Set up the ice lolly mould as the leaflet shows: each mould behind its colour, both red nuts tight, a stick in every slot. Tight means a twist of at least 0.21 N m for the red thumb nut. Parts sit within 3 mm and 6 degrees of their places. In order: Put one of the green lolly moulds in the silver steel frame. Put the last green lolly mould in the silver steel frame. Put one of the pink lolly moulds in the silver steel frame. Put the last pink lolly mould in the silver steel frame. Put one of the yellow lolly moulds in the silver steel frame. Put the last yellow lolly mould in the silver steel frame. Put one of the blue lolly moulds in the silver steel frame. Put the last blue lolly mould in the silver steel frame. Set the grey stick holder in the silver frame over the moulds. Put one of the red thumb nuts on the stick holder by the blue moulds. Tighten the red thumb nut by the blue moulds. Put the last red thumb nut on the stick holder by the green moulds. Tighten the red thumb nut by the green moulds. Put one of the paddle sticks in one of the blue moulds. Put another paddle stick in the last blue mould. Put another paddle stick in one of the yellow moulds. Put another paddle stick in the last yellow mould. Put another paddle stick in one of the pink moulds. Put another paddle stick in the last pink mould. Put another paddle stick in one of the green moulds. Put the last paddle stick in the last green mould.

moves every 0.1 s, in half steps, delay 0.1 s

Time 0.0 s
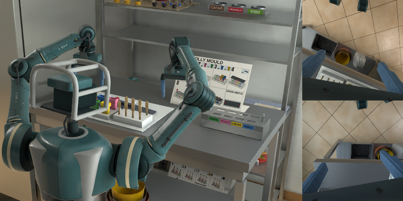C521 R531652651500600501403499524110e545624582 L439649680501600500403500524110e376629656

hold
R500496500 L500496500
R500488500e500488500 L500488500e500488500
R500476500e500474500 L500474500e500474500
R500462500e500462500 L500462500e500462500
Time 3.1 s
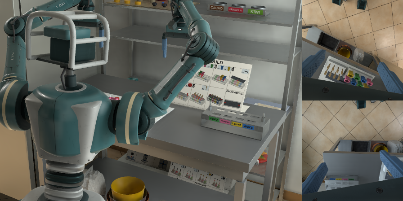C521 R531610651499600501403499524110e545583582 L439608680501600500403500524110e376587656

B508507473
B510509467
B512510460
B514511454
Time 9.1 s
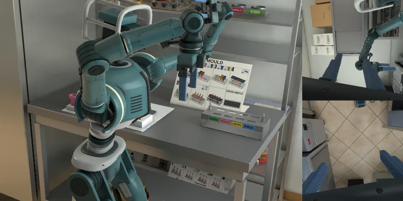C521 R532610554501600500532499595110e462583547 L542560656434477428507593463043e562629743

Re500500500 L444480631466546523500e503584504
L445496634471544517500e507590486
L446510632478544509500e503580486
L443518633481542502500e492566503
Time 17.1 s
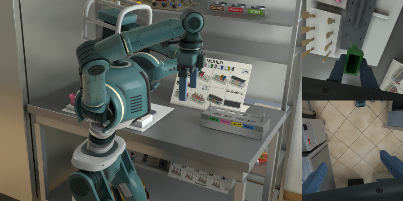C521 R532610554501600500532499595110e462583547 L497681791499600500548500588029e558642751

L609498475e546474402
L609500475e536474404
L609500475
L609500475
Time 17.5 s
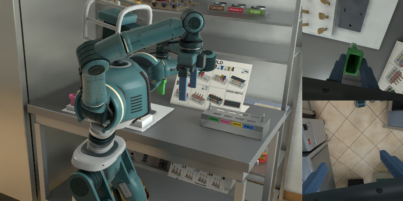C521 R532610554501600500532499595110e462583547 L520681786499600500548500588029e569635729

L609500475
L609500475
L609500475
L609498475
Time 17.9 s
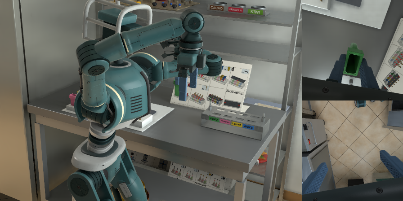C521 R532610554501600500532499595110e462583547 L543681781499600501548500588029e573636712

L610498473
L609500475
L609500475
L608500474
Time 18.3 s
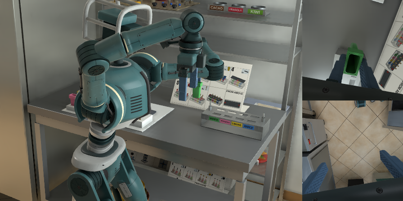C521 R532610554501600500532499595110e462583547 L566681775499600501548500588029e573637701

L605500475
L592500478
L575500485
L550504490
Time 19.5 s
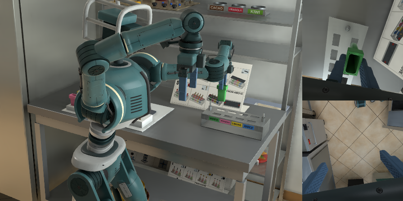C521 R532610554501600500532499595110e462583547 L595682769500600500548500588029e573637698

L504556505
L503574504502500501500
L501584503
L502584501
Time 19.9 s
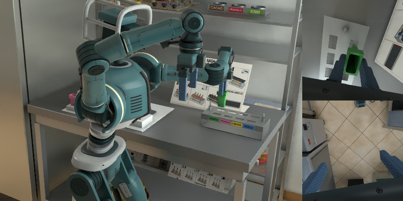C521 R532610554501600500532499595110e462583547 L596695769500600500548500588029e573645698

L500574500
L500560500
L500538500
L500522500
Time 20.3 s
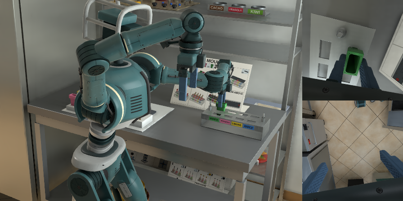C521 R532610554501600500532499595110e462583547 L596708769500600500548500588029e572650698

L500512500
L500506500500500500515
L500502500500500500513
hold
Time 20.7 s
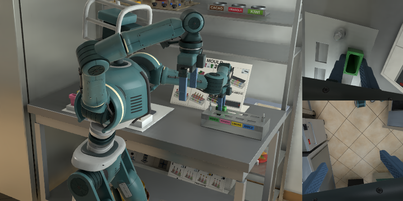C521 R532610554501600500532499595110e462583547 L596712769500600500548500588037e572652698

hold
hold
hold
L500482500
L497462501
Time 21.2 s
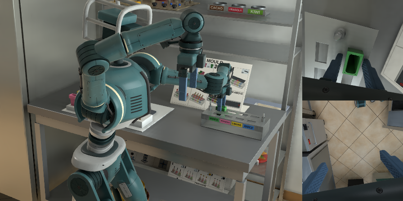C521 R532610554501600500532499595110e462583547 L596712769500600500548500588042e572652698

L481438502e502480496
L458428503500500500505e501474489
L427446506
L402476508
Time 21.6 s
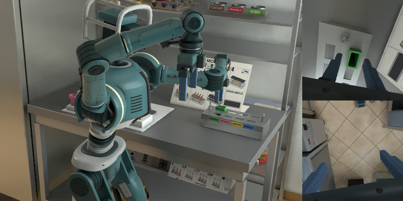C521 R532611554501600500532499595110e462583547 L590699770500600501548499588047e573647697

L389494510499500502497
L385500510
L385502509
L387502510
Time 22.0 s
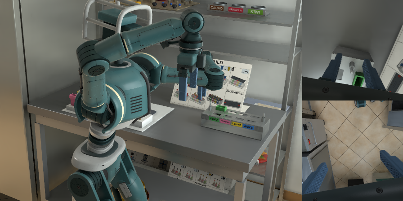C521 R532610554501600500532499595110e463583547 L567697772500600500548500588044e573646697

L386502511
L386502511
L386502511500500500500e499508558
L386500511e498508566
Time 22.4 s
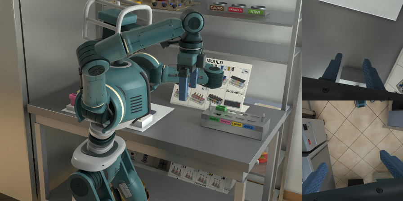C521 R532610554501600500532499595110e463583547 L543697774500600500548500588044e573647704

L387500510e493506575
L387500510e486506585
L386502511e483504590
L386500511e475500597
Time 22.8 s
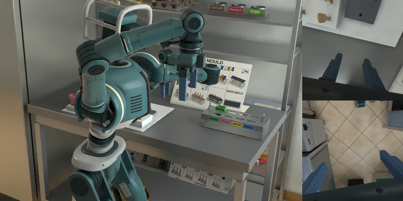C521 R532610554501600500532499595110e462582547 L516697777500600500548500588044e570648725

L387502510e466500602
L386500511e451498608
L386500511e441498607
L386500511
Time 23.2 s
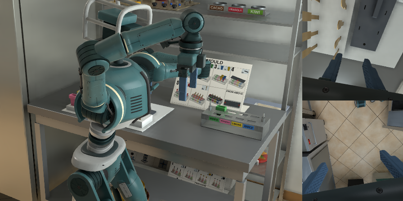C521 R532610554501600500532499595110e462583547 L496697778500600500548500588044e564648741

L387500510
L387500510501500503500
L387500510
L386500511
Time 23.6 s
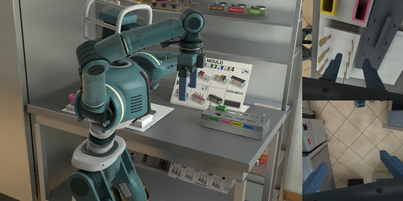C521 R532610554501600501532499595110e462583547 L472697780499600499548501588044e548646762

L386500511
L387500510
L387500510
L392502510
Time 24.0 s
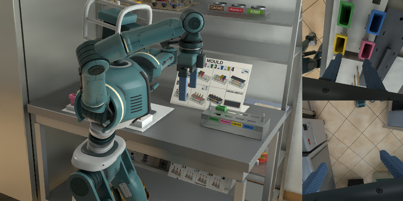C521 R532610554501600501532499595110e462583547 L448697783499600499548501588044e526643776

L406508508
L427514507
L457520505
L483522503
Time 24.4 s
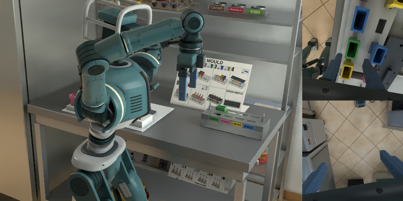C521 R532610554501600501532499595110e462583547 L430699784499600499548501588044e506641782

L497514501
hold
hold
L502512501
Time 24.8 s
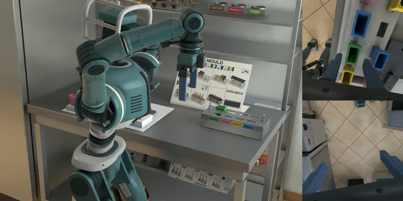C521 R532610554501600500532499595110e462583547 L429702784499600499548501588044e504642782

L502524501
L503538499
L501542498
L500536500
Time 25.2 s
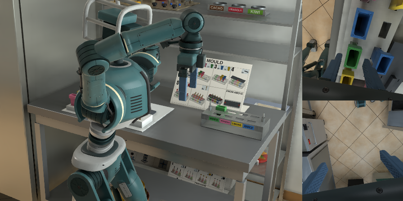C521 R532610554501600500532499595110e462583547 L429707784499600500548501588044e504642782

L500522500
L500510500
hold
hold
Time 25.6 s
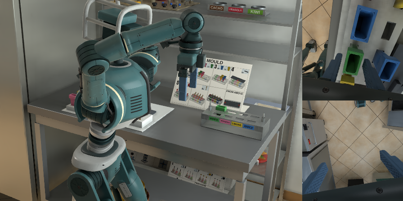C521 R532610554501600500532499595110e462583547 L429711784499600500548501587044e503643782

L500500500500500500479
hold
hold
hold
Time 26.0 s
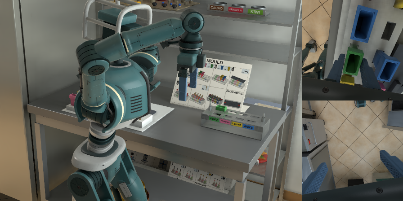C521 R532610554501600500532499595110e462583547 L429711784499600500548501587029e503643782

hold
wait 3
L500484500
L500462500
L503428499
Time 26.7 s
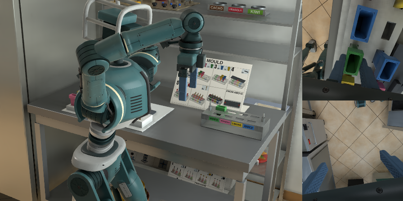C521 R532610554501600500532499595110e462583547 L429710784499600500548501587029e503643782

L512404499
L531398496
L552404491
L577426486
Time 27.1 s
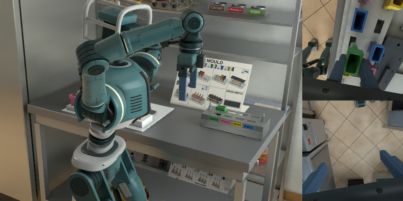C521 R532610554501600500532499595110e462583547 L432693784498600500548501588029e508641782

L597450482
L608476481
L614490480e602530455
L615498478
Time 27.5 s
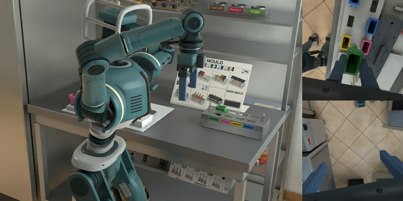C521 R532610554501600500532499595110e462583547 L451681781498600500548501588029e525642777

L615502478
L615502478e605504421
L615502478e603480409
L616500479e599462394
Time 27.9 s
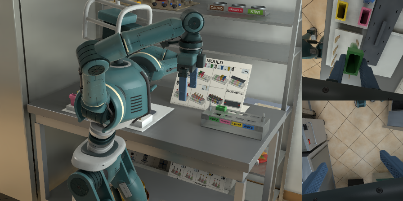C521 R532610554501600500532499595110e462582547 L477681776498600500548501588029e552646758

Re500502500 L616500479e591452380
L615498478e578438365
L613500477e561452363
L614498480
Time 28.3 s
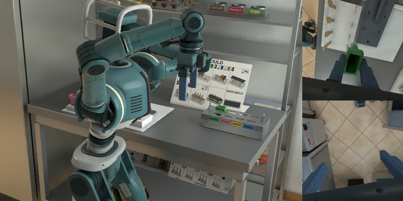C521 R532610554501600500532499595110e462583547 L499681772499600500548501588029e565638738

L614500480e531494374
L614500480e516484380
L615500478499500497500
L612498479
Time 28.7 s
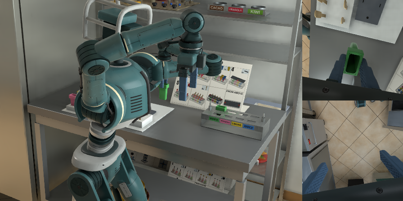C521 R533610554501600500532499595110e462583547 L523681767498600500548501588029e573635711

L614500480
L614500480e491494426
L612500479e487478437
L612498479
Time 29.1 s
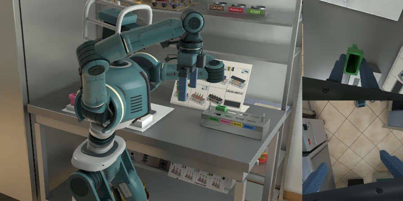C521 R532610554501600500532499595110e463583547 L547681763499600500548500588029e572636693

L614500480
L614500480
L611500481
L597500482
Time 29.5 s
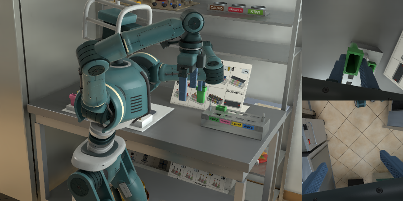C521 R532610554501600500532499595110e462583547 L571681759499600500548500588029e570635684

L579502486
L551508492
L527512496
L510510498
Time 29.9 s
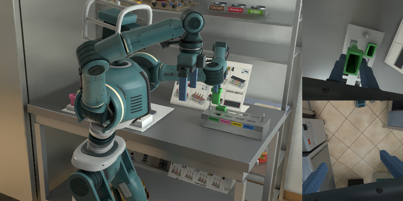C521 R532610554501600500532499595110e462583547 L588682755500600500548500588029e570636683

hold
hold
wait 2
L499512502
L499528502
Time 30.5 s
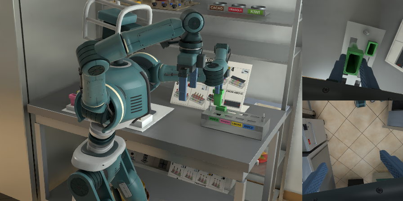C521 R532610554501600500532499595110e462583547 L589683755500600500548500588029e570637683

L500554500
L500572500
L500582500
L500582500
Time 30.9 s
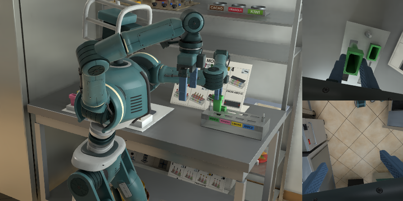C521 R532610554501600500532499595110e462583547 L589693755500600500548500588029e570642683

L500572500
L500556500
L500536500
L500522500
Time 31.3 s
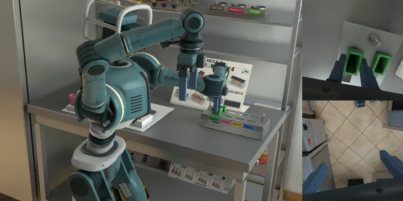C521 R532610554501600500532499595110e462583547 L589708755500600500548500588029e570650683

L500510500
L500506500500500500514
L500502500500500500513
hold
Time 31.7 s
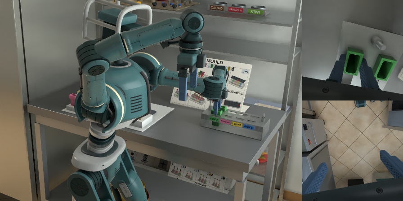C521 R532610554501600500532499595110e462583547 L588711755500600500548500588032e569651683

hold
hold
hold
L500484500
L497466501
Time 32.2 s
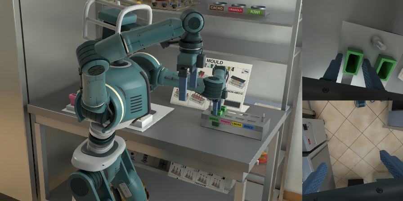C521 R532610554501600500532499595110e462583547 L588711755500600500548500588042e569651683

L482440504
L461428509500500500505
L433444517
L407474524
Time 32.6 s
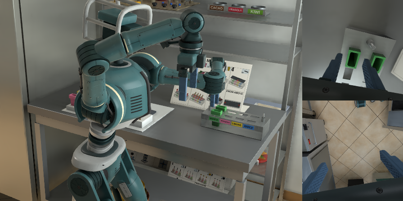C521 R532610554501600500532499595110e463583547 L583699757500600501548499587047e570646682

L393494528499500502497
L393500528
L393502528
L393502528
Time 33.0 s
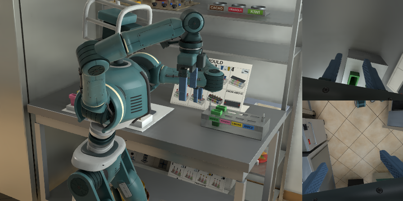C521 R532610554501600500532499595110e462583547 L561697762500600500548500587044e571644687

L393502528
L393500528
L391500529
L391500529
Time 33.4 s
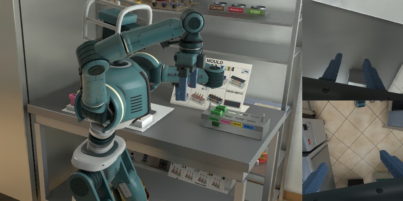C521 R532610554501600500532499595110e462583547 L539697768500600500548500587044e573645700

L392500530
L393500528
L393500528
L391500528e464504614
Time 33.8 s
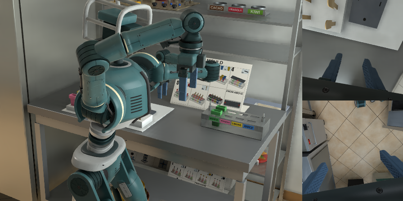C521 R532610554501600501532499595110e462583547 L516697774499600500548501588044e572644720

L392502530e456508612
L392502530
L392500530502500501500
L391500528
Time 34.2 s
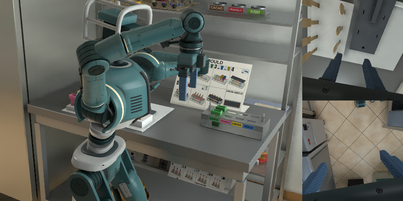C521 R532610554501600501532499595110e463583547 L490697781499600499548501587044e559644750

L391500528
L393500528
L395500529
L396502528
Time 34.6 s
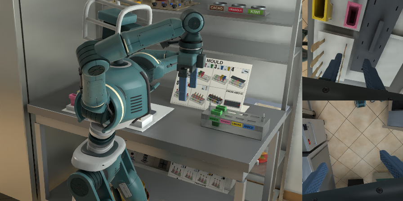C521 R532610554501600501532499595110e463583547 L470697786499600500549501587044e545643764

L412508522
L433516517
L463522510
L485522503
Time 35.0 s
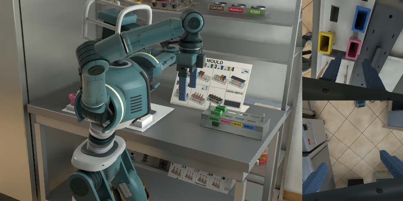C521 R532610554501600501532499595110e463583547 L453699791500600499548501587044e528642775

L497514501
hold
hold
hold
L502510501
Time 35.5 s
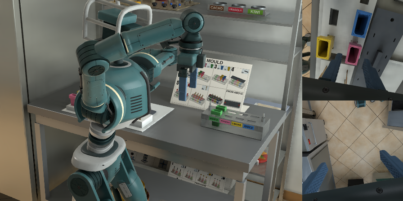C521 R532610554501600500532499595110e463583547 L452702791499600500548501587044e526642776

L502524501
L502536501
L499542502
L499534502
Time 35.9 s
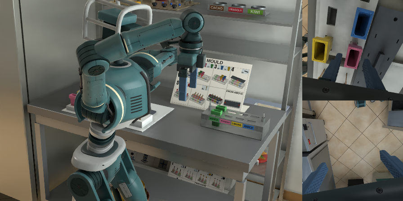C521 R532610554501600500532499595110e463583547 L453707791499600500548501587044e526642776

L500522500
hold
hold
L500500500
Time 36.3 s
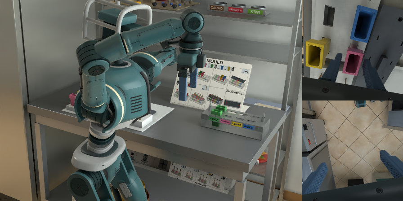C521 R532610554501600500532499595110e463583547 L453711791499600500548501587044e525643777

L500500500500500500479
hold
L500502500
hold
hold
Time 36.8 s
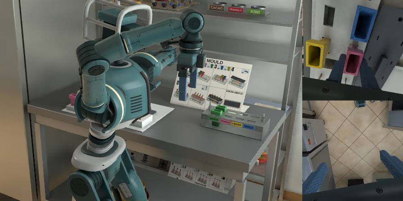C521 R532610554501600500532499595110e463583547 L453711791499600500548500587029e525642777

hold
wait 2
L500484500
L500464500
L503432499
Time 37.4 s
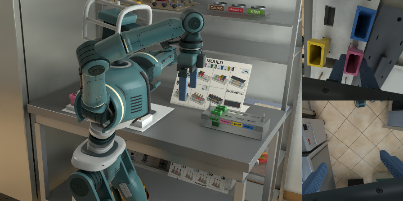C521 R532610554501600500532499595110e463583547 L453709791499600500548501587029e526642776

L510406498
L529396497
L549404492
L574424486e558516467
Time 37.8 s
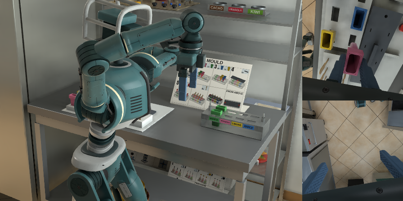C521 R532610554501600500532499595110e463583547 L458688790499600500548501587029e532643773

L594448483
L608474479e585510440
L613490477e593488424
Re498500499 L615498478e594464409
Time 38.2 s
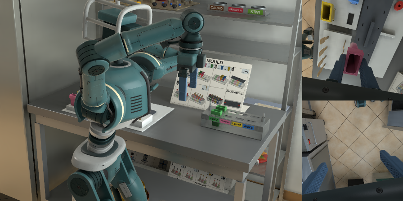C521 R532610554501600500532499595110e462583547 L477681787499600500548500588029e544645766

L612500479e586446398
L612500479e575456393
L612498479e562478392
L612498479e552502394
